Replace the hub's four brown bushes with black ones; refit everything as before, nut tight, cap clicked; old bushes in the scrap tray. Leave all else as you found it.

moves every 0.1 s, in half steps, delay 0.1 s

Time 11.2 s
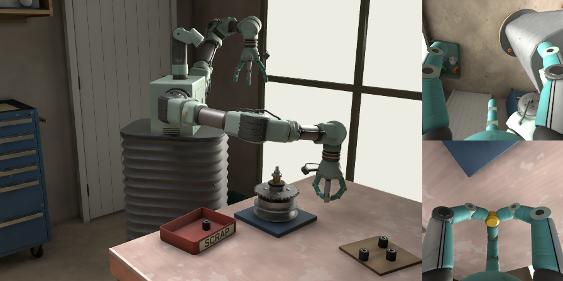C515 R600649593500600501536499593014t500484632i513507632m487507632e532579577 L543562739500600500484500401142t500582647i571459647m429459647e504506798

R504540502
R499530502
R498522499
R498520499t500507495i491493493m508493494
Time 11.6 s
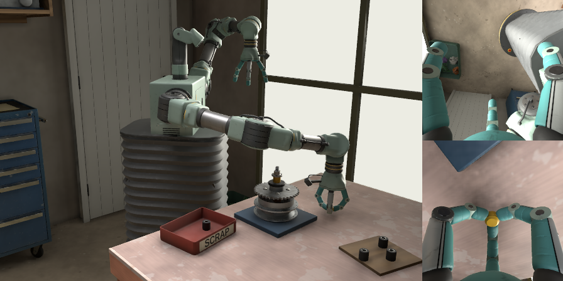C515 R603658594500600500535500594014t500484632i513507632m487507632e535584580 L543562739500600500484500401142t500582647i571459647m429459647e504506798

Rt500503498i497498498m503497498
R497502501t500499500i501500500m500501500
Rt500498500i502501500m499501500
Rt500497500i502502500m498502500
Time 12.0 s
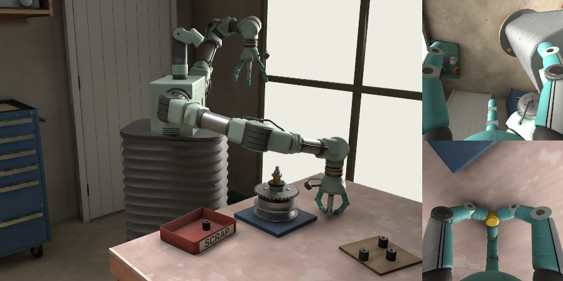C515 R603661594500600500535500594016t500483632i514507632m487507632e535586581 L543562739500600500484500401142t500582647i571459647m429459647e504506798

Rt500496500i503502500m497502500
Rt500495500i505503500m494503500
Rt500497500
hold
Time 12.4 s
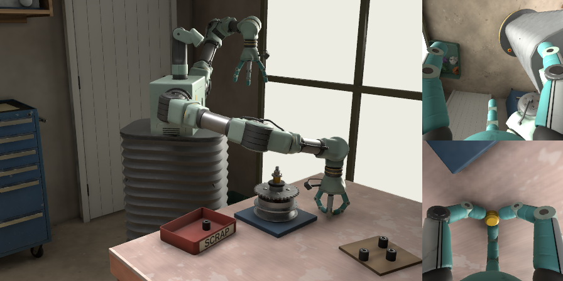C515 R603661594500600500535500594024t500479632i517510632m483510632e535586581 L543562739500600500484500401142t500582647i571459647m429459647e504506798

hold
hold
hold
R498486499
R498476499
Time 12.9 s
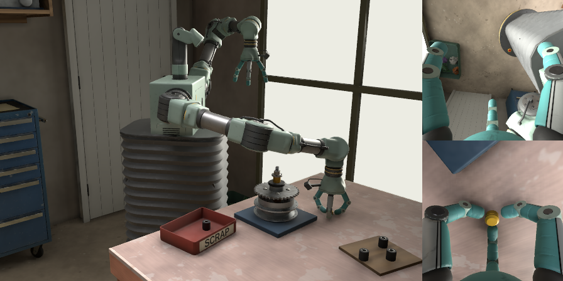C515 R603661594500600500535500594030t500477632i520511632m480511632e535586581 L543562739500600500484500401142t500582647i571459647m429459647e504506798

R497468501
R496466500501502498500t500501500
R486456498501506498500i499500500m501500500
R474440495500512500500
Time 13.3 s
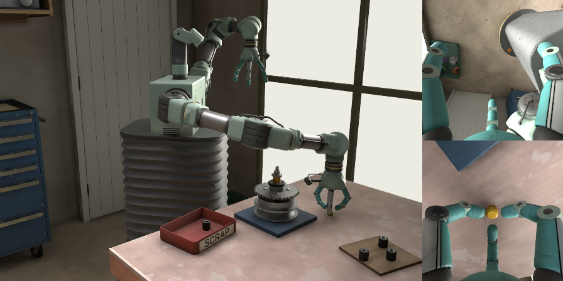C515 R602656594500600500536500593030t500478632i520511632m480511632e535584580 L543562739500600500484500401142t500582647i571459647m429459647e504506798

R451420491500518500500
R427408487500522500500e449442437
R409402483500526500500
R403402482500526500500
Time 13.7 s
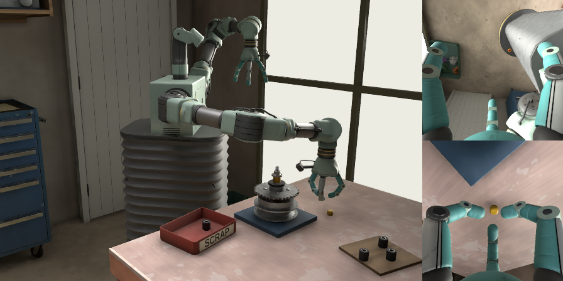C515 R594642592501600500546500589028t500478632i519511632m481511632e528576571 L543562739500600500484500401142t500582647i571459647m429459647e504506798

R401406481501528503500
R401406481501526503500
R401406481501526503500
R401406481500526500500
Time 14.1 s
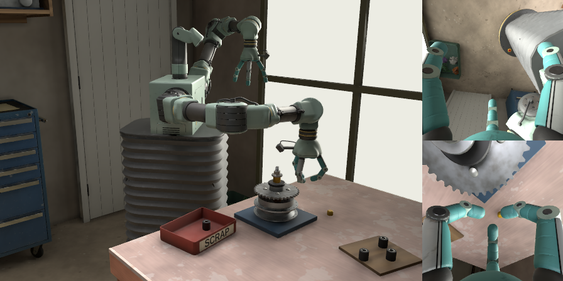C515 R576626589501600500560500580028t500478632i519511632m481511632e514566559 L543562739500600500484500401142t500582647i571459647m429459647e504506798

R403408482500528500500
R404418483502526501500
R421450486501522503500
R441482491501516503500
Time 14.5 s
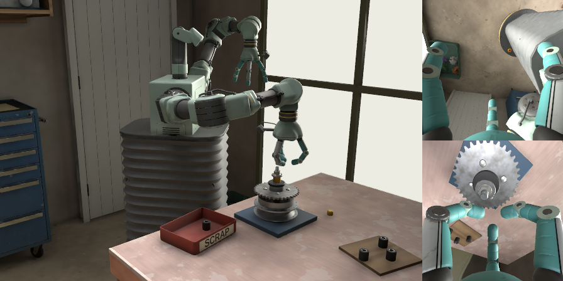C515 R559610585502600500572499569028t500478632i519511632m481511632e499560552 L543562739500600500484500401142t500582647i571459647m429459647e504506798

R467500496
R485502500
hold
hold
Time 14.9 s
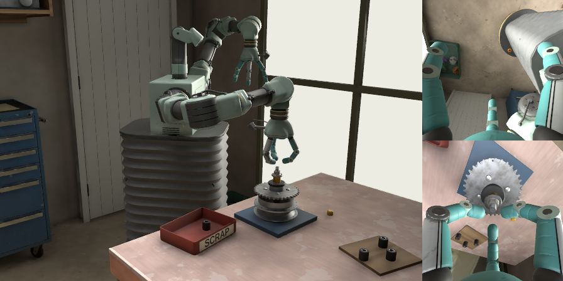C515 R553610584501600500576499565028t500478632i519511632m481511632e493560549 L543562739500600500484500401142t500582647i571459647m429459647e505506798

hold
R497512501
R497526501
R497538501499502502500
R499538502
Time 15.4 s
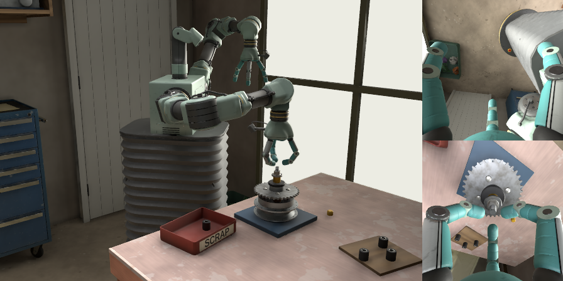C515 R553612584500600500576500565028t500478632i519511632m481511632e493561549 L543562739500600500484500401142t500582647i571459647m429459647e505506798

R499534502
R499526502
R497514501
R497504501
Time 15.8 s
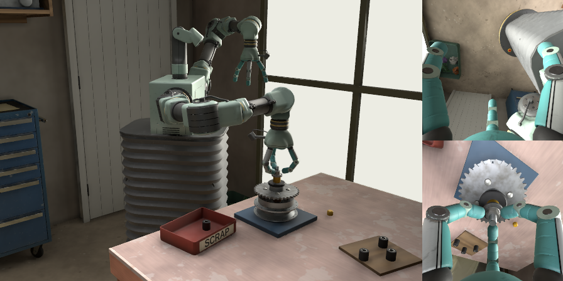C515 R553619584499600500576501565028t500478632i519511632m481511632e493564549 L543562739500600500484500401142t500582647i571459647m429459647e505506798

hold
Rt500503500i497498500m503498500
Rt500511500i490494500m510494500
hold
